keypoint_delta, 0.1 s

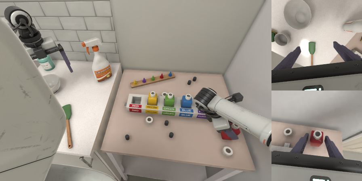R 386 610 283, 64 77 -9, -14 0 -99, 64. L -397 440 491, 0 100 0, 84 0 55, 128. Base. Camera 1538, -4 76 65, 100 6 0

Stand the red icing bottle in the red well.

R501500500496501479502501522 L500500500 B500500500
